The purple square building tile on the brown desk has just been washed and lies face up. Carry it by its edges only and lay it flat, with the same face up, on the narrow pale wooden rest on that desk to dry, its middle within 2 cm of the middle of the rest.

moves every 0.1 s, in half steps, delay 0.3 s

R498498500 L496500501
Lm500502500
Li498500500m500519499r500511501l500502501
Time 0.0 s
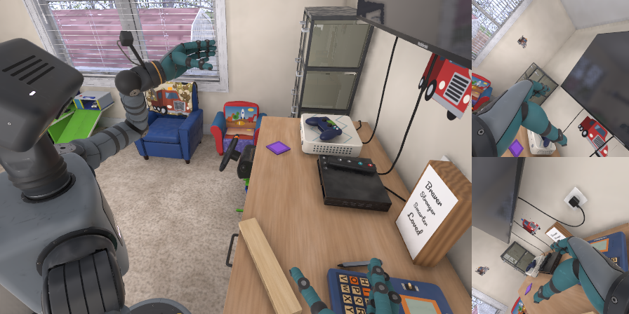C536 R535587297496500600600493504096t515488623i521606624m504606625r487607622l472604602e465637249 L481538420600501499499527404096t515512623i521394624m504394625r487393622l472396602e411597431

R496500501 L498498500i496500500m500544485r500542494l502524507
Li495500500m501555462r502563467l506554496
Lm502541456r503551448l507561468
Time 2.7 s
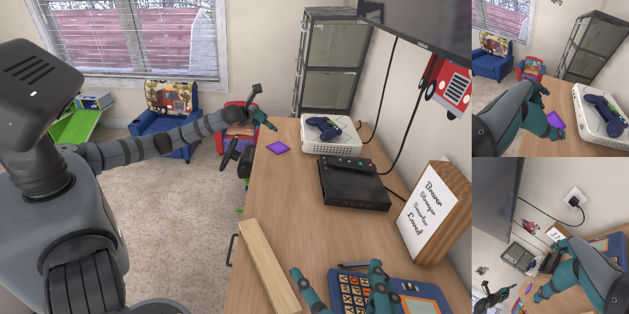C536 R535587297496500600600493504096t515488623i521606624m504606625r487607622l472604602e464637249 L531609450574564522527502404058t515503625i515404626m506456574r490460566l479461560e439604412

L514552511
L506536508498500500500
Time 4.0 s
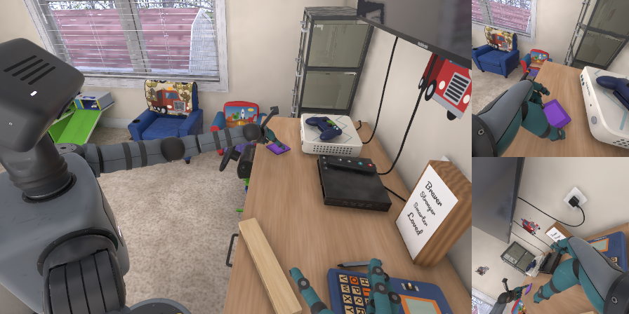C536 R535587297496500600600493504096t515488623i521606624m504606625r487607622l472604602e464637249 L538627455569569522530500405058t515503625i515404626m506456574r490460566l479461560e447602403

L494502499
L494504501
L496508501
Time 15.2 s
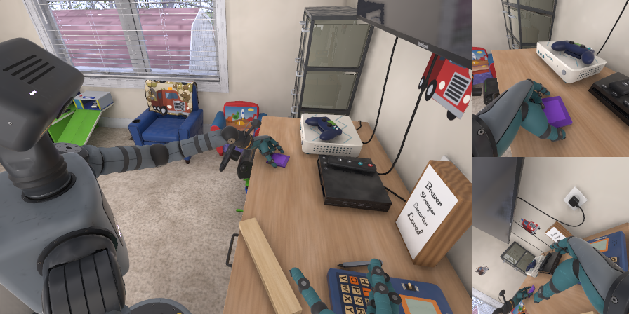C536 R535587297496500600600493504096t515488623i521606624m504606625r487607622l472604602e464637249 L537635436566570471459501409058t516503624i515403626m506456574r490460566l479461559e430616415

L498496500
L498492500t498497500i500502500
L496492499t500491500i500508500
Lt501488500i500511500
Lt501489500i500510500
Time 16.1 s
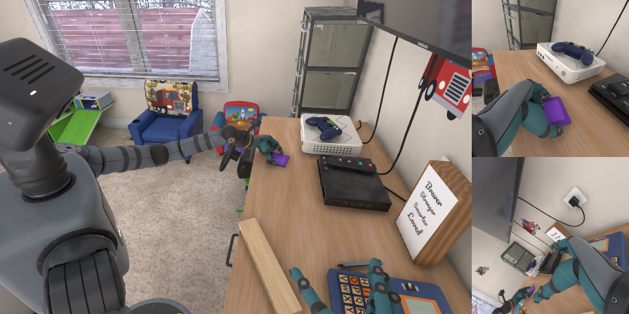C536 R535587297496500600600493504096t515488623i521606624m504606625r487607622l472604602e464637249 L537634436566570471459501409040t515491624i515415626m506456574r490460566l479461559e430616415

Lt500489499i501511499
Lm500500497r500500497l501500497
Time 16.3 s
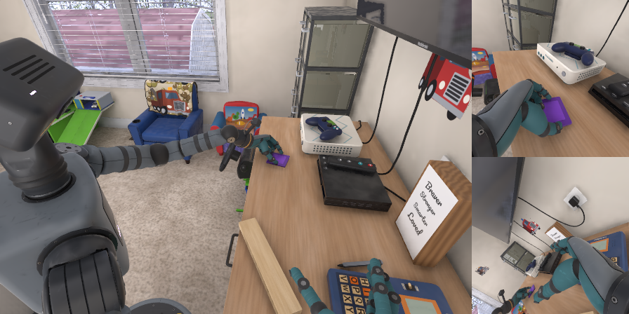C536 R535587297496500600600493504096t515488623i521606624m504606625r487607622l472604602e464637249 L537634436566570471459501409036t516488625i515418626m506456574r490460566l479461559e430616415

Lm500500497r500500497
Lm500500497r500500497l501499498
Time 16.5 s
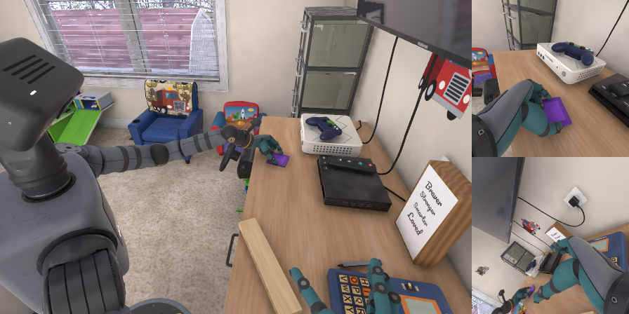C536 R535587297496500600600493504096t515488623i521606624m504606625r487607622l472604602e464637249 L537634436566570471459501409036t516488624i515418626m506456572r490460564l479461558e430616415

Lm500500497r500500497l500500498
L496498499m500500497r500500497l500500498
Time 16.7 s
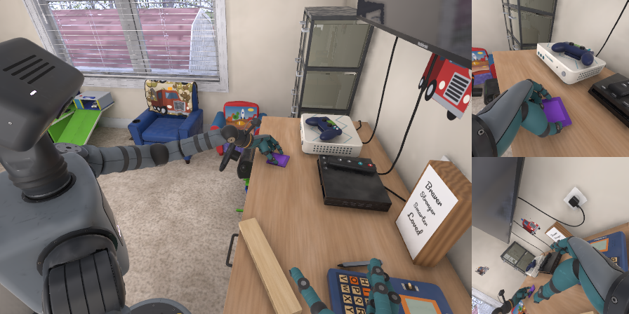C536 R535587297496500600600493504096t515488623i521606624m504606625r487607622l472604602e464637249 L537634436566570471459501409036t516488625i515418626m506456570r490460562l479461556e430616415

L497490497
L496482491m500500497r500499497l500499498
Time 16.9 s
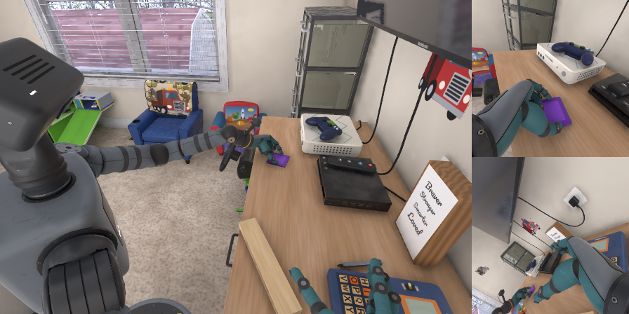C536 R535587297496500600600493504096t515488623i521606624m504606625r487607622l472604602e464637249 L537634436566570471459501409036t516488625i515418626m506456568r490460561l479460555e430616415

L491472475
L488468456500504500500
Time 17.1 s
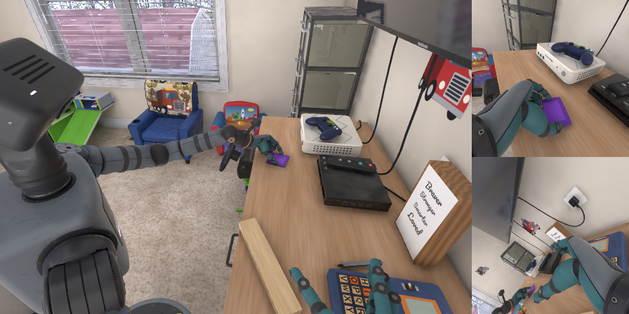C536 R535587297496500600600493504096t515488623i521606624m504606625r487607622l472604602e464637249 L537634436565570471458501409036t515488625i515418626m506456567r490460559l479460554e430616415

L483468432500510500500m500499498r499499499l500499499
L481470415500516500500
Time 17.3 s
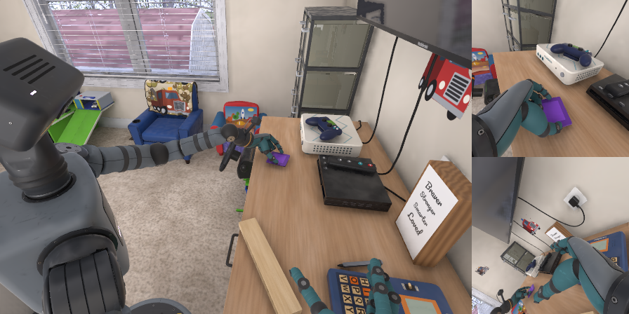C536 R535587297496500600600493504096t515488623i521606624m504606625r487607622l472604602e464637249 L536631433566570471459501409036t515488625i515418626m506456565r490459557l479460553e429616416

L478476409498520500500
L479482407498522500500r500499499l500499499
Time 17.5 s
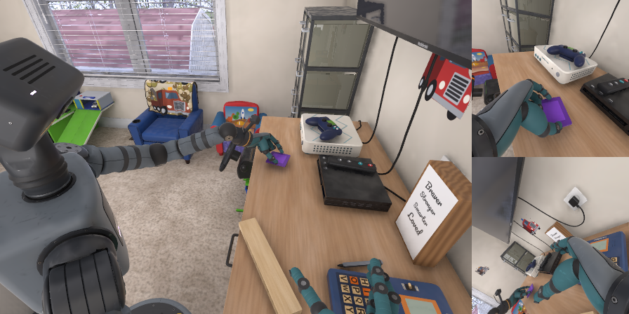C536 R535587297496500600600493504096t515488623i521606624m504606625r487607622l472604602e464637249 L535627426565570469455501410036t515488625i515418626m506456564r490459557l479459552e428617416

L479486407500524500500e496504499
L479488405500526500500
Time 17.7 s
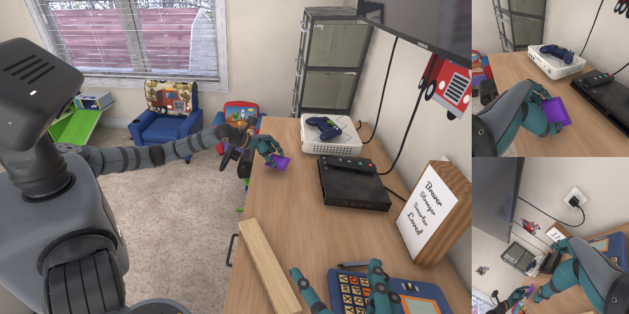C536 R535587297496500600600493504096t515488623i521606624m504606625r487607622l472604602e464637249 L533625416562570464449501414036t515488625i515418626m506455563r490458557l478459552e427618416

L479488407500528500500
L481492405498528500500
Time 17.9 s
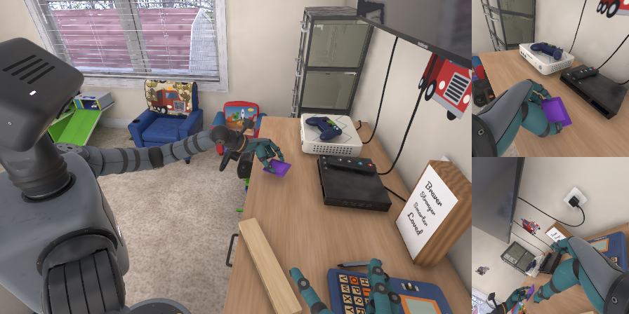C536 R535587297496500600600493504096t515488623i521606624m504606625r487607622l472604602e464637249 L531623405559570459442501419036t515488625i515418626m506455563r490458556l478458551e427619416

L481494407498528500500
L479494407500528500500
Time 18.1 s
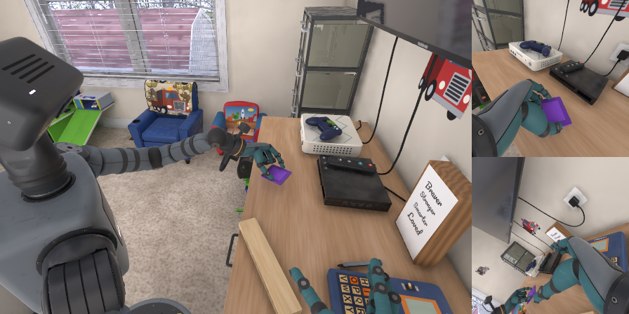C536 R535587297496500600600493504096t515488623i521606624m504606625r487607622l472604602e464637249 L528622395555570454434502425036t515488625i515418626m506455563r490458556l478458551e427620415

L479494407500528500500
L481498405500526500500
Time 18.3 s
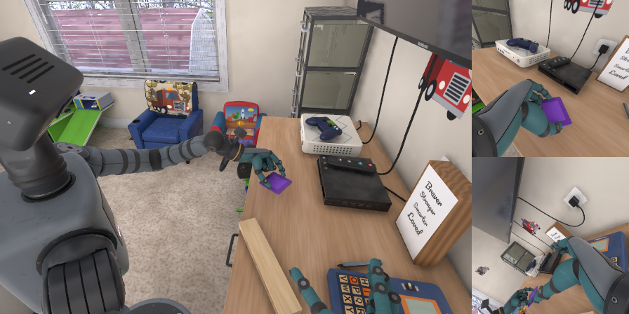C536 R535587297496500600600493504096t515488623i521606624m504606625r487607622l472604602e464637249 L526621384550569448427501432036t515488625i515418626m506455563r490458556l478458551e428621414

L481498405498526500500e521500482
L479500407500526500500
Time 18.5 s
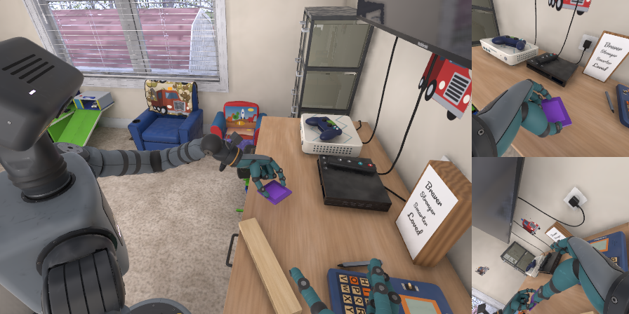C536 R535587297496500600600493504096t515488623i521606624m504606625r487607622l472604602e464637249 L524621373544570443420502440036t515488625i515418626m506455563r490458556l478458551e429621412

L479502407500524500500
L481504407498522500500
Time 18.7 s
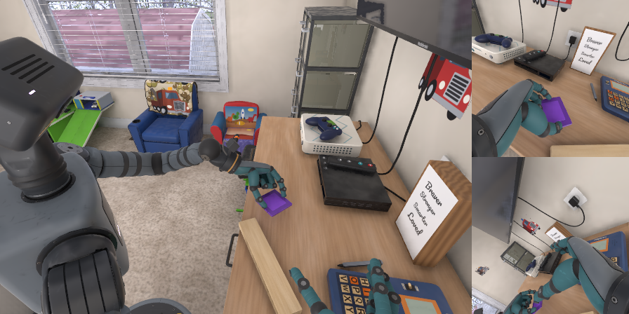C536 R535587297496500600600493504096t515488623i521606624m504606625r487607622l472604602e464637249 L522621362538569439414501448036t515488625i515418626m506455563r490458556l478458551e431622410

L481506413500518500500
L481508422500514500500
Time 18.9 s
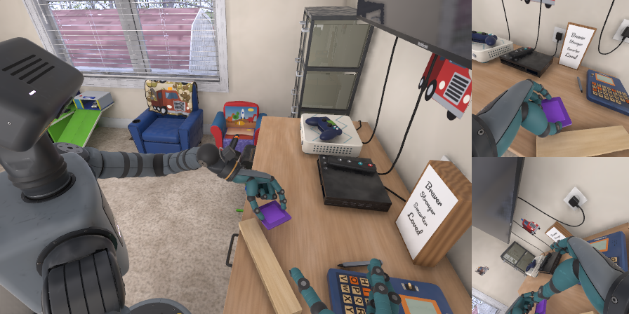C536 R535587297496500600600493504096t515488623i521606624m504606625r487607622l472604602e464637249 L520621352532570436410501456036t515488625i515418626m506455563r490458556l478458551e434622407

L484512437500508500500
L487514452498504500500
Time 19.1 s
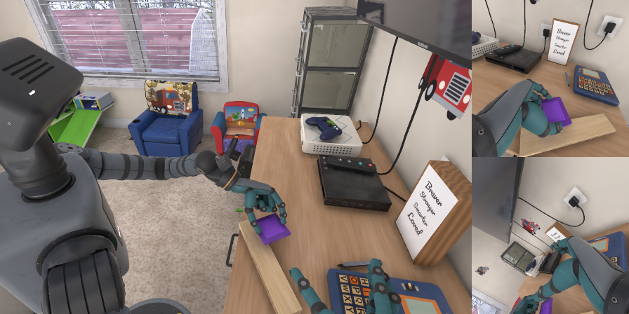C536 R535587297496500600600493504096t515488623i521606624m504606625r487607622l472604602e464637249 L518622342527570434407501463036t515488625i515418626m506455563r490458556l478458551e436623403

L493512470
L495512485500502500500
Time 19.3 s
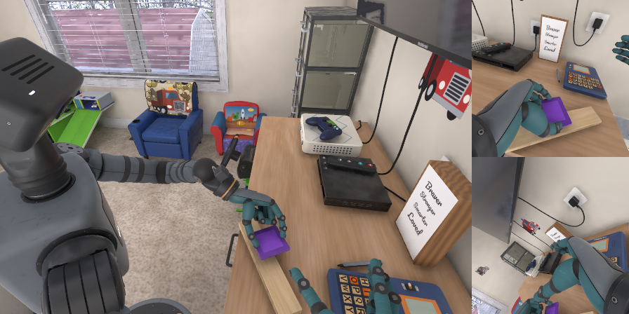C536 R535587297496500600600493504096t515488623i521606624m504606625r487607622l472604602e464637249 L516624334525570433406501466036t515488625i515418626m506455563r490458556l478458551e438624400

hold
L496500499
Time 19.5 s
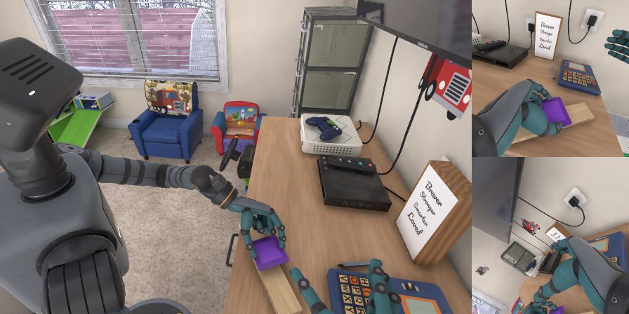C536 R535587297496500600600493504096t515488623i521606624m504606625r487607622l472604602e464637249 L515625331525569432406501467036t515488625i515418626m506455563r490458556l478458551e438626398

hold
hold
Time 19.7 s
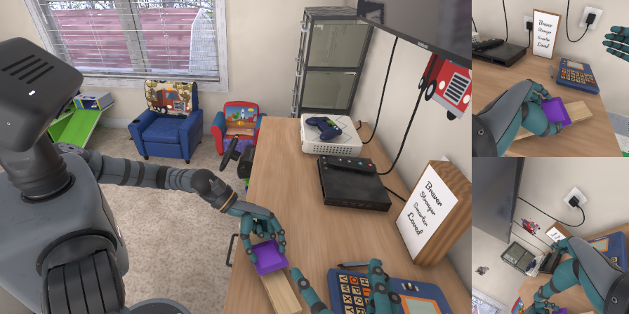C536 R535587297496500600600493504096t515488623i521606624m504606625r487607622l472604602e464637249 L515626330524569432405501467036t515488625i515418626m506455563r490458556l478458551e438626397

L495502503
L495506505
L495508505
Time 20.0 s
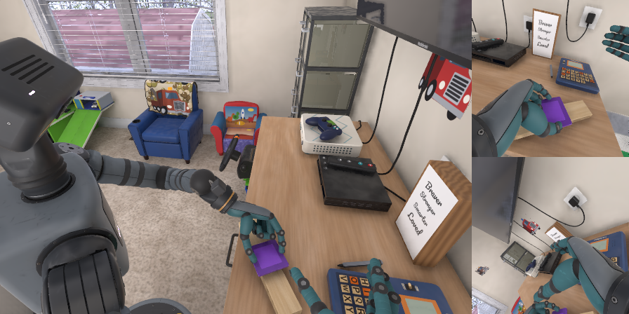C536 R535587297496500600600493504096t515488623i521606624m504606625r487607622l472604602e464637249 L515626330524569432405501467036t515488625i515418626m506455563r490458556l478458551e438626397

L495510503
L495510503500498500500
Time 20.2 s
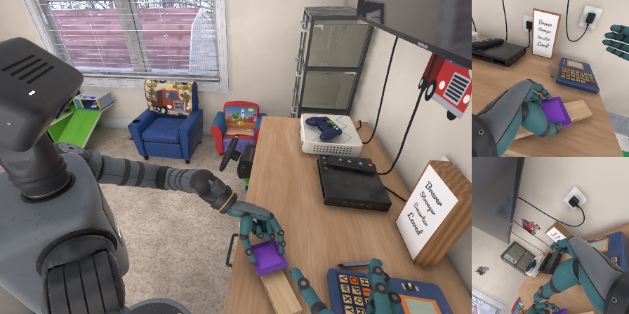C536 R535587297496500600600493504096t515488623i521606624m504606625r487607622l472604602e464637249 L515627330524569432405501468036t515488625i515418626m506455563r490458556l478458551e437626398

L497508503
L498506501
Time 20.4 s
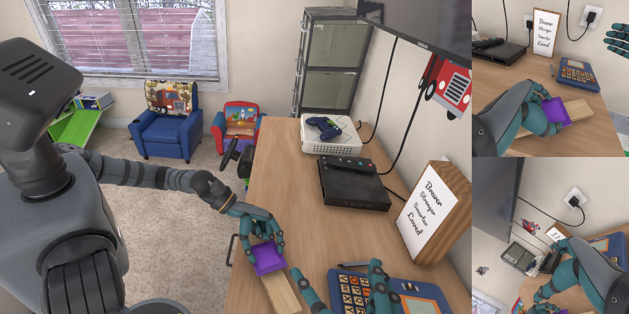C536 R535587297496500600600493504096t515488623i521606624m504606625r487607622l472604602e464637249 L514628331524569432405501468036t515488625i515418626m506455563r490458556l478458551e437627398

L498504500
hold
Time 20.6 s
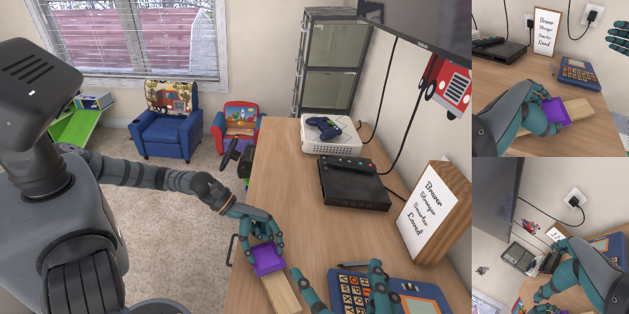C536 R535587297496500600600493504096t515488623i521606624m504606625r487607622l472604602e464637249 L514629331525569432406501467036t515488625i515418626m506455563r490458556l478458551e436628398

hold
hold
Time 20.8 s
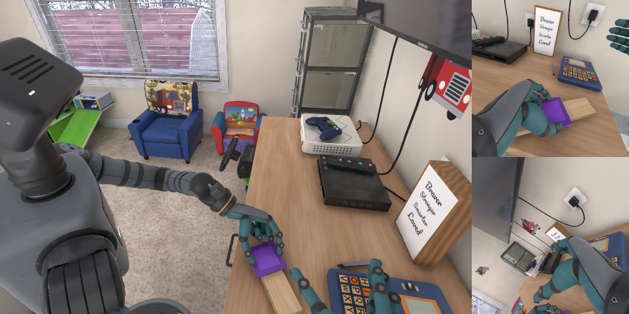C536 R535587297496500600600493504096t515488623i521606624m504606625r487607622l472604602e464637249 L514629331525569432406501467036t516488625i515418626m506455563r490458556l478458551e436628398

L498498501r500499500
Lt500493500i500506500m500500502r500500502l500501501
Lt500502500i500499500m500501507r500502506l501502505
Lt499507500i499494500m500500508
Lt499509500i499493500m500500506r500502507l500501503
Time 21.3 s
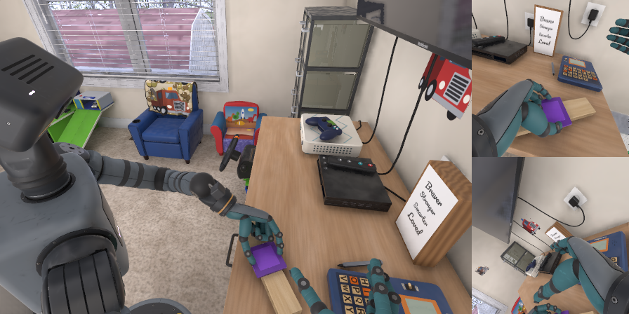C536 R535587297496500600600493504096t515488623i521606624m504606625r487607622l472604602e464637249 L514629331524569432406501467036t516488625i515418626m506455563r490457556l478458551e436628398

Lt499509499m500500505l500500502
Lt499504500i500498500r500500504
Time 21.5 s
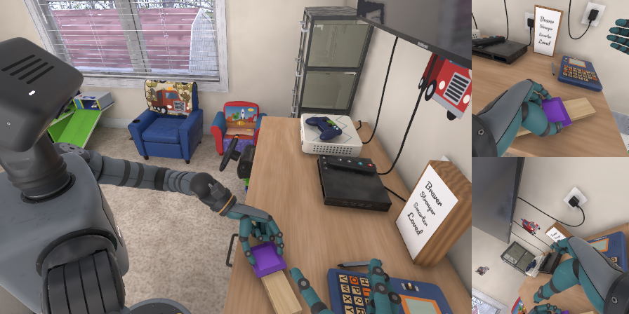C536 R535587297496500600600493504096t515488623i521606624m504606625r487607622l472604602e464637249 L514629331524569432406501467038t516489625i515416626m506456569r490459561l479460555e436628398

Lt500501500l500500502
Lt500499500
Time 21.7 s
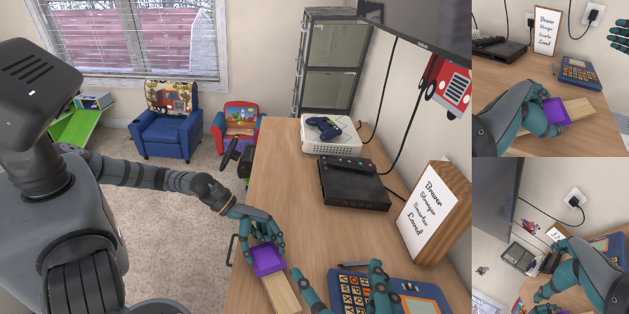C536 R535587297496500600600493504096t515488623i521606624m504606625r487607622l472604602e464637249 L514629331525569432406501467047t515496625i514411626m506456572r490460564l478460556e436628398

L496496499l500500502
L496494499
L498486500
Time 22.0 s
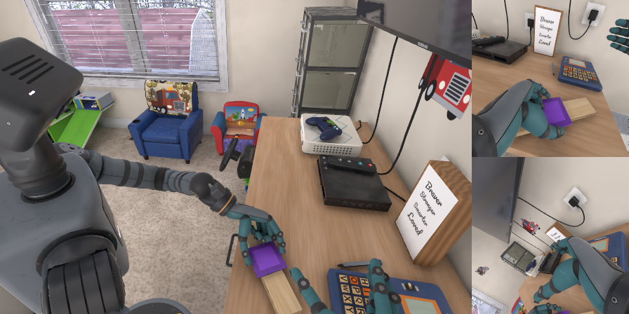C536 R535587297496500600600493504096t515488623i521606624m504606625r487607622l472604602e464637249 L514629331525569432406501467048t515497625i515411626m506456574r490460566l478460558e436628398

L498478501l501501501
L495466505
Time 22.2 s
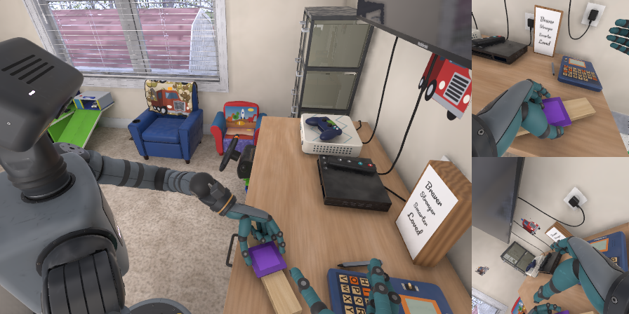C536 R535587297496500600600493504096t515488623i521606624m504606625r487607622l472604602e464637249 L514629331525569432406501467047t515496624i515411626m506456574r490460566l478460559e436628398

L493454511t500504500i500496499e516470512
L491442521t500509500i500490500
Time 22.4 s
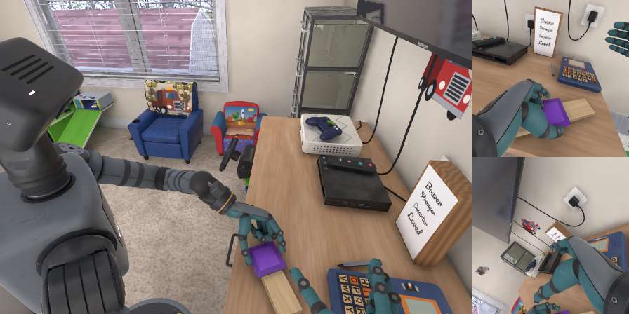C536 R535587297496500600600493504096t515488623i521606624m504606625r487607622l472604602e464637249 L514626331525569432406501467047t515496624i515411626m506456574r490460566l478460559e437627398

L487440530t500510500i500490500
L486448532
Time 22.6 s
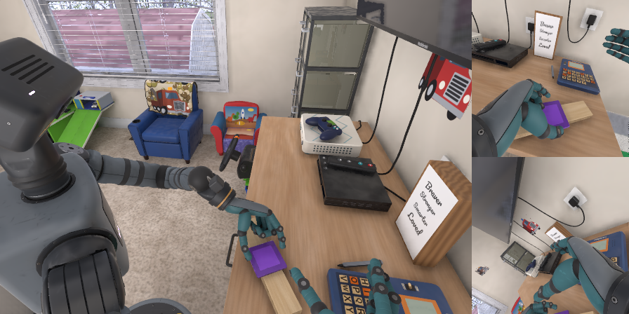C536 R535587297496500600600493504096t515488623i521606624m504606625r487607622l472604602e464637249 L514622332525569432406501467048t515497624i515410626m506456574r490460566l479461560e439624399

L486458532
L487468528e497478522
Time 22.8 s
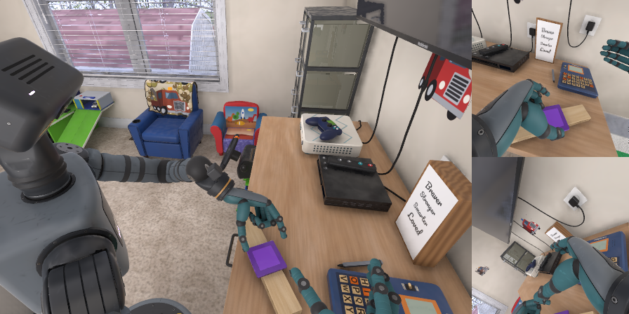C536 R535587297496500600600493504096t515488623i521606624m504606625r487607622l472604602e464637249 L513615335525569432406501467060t515504624i514401626m506456574r490460566l479461560e440620402

L489478520e497478522
L493488511
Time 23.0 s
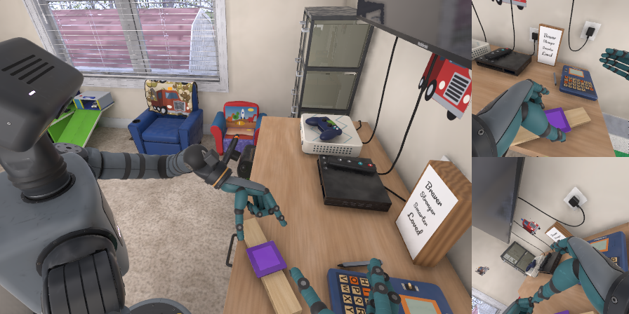C536 R535587297496500600600493504096t515488623i521606624m504606625r487607622l472604602e464637249 L512610339525569432406501467063t515507624i515400626m506456574r490460566l479461560e439618404

hold
hold
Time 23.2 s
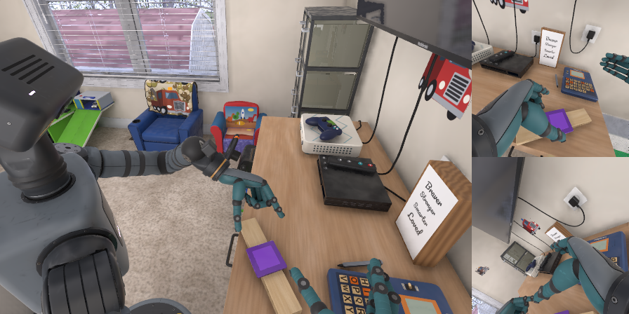C536 R535587297496500600600493504096t515488623i521606624m504606625r487607622l472604602e464637249 L511608341525569432406501467064t515507624i515400626m506456574r490460566l479461560e439615406

hold
hold
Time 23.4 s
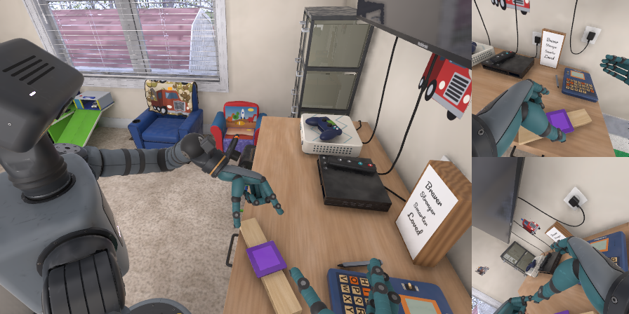C536 R535587297496500600600493504096t515488623i521606624m504606625r487607622l472604602e464637249 L511607341525569432406501467064t515507624i515400626m506456574r490460566l479461560e439615407

hold
hold
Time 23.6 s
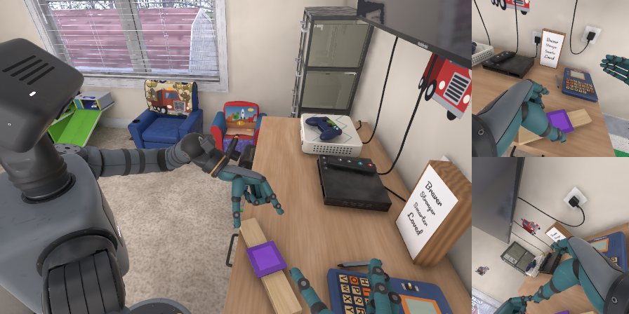C536 R535587297496500600600493504096t515488623i521606624m504606625r487607622l472604602e464637249 L511607341525569432406501467063t515507624i515400626m506456574r490460566l479461560e439615407

hold
hold
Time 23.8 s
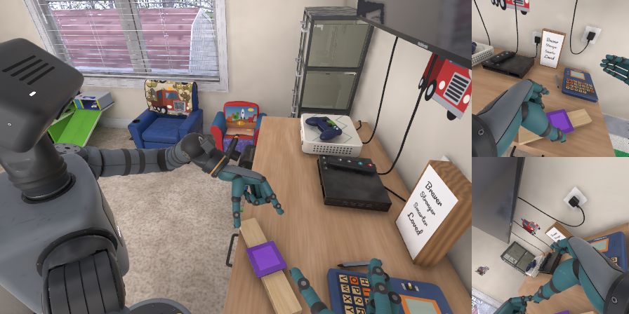C536 R535587297496500600600493504096t515488623i521606624m504606625r487607622l472604602e464637249 L511607341525569432406501467063t515507624i515400626m506456574r490460566l479461560e439615407

hold
hold
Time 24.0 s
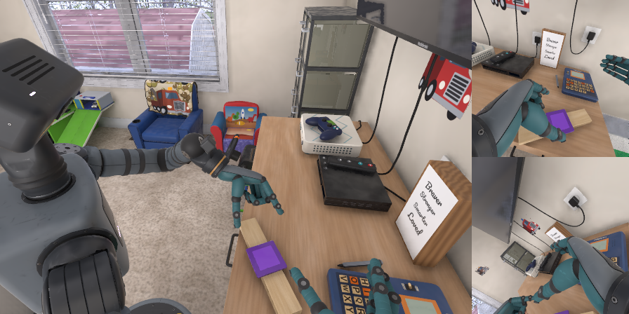C536 R535587297496500600600493504096t515488623i521606624m504606625r487607622l472604602e464637249 L511608341525569432406501467063t515507624i515400626m506456574r490460566l479461560e439615407

done
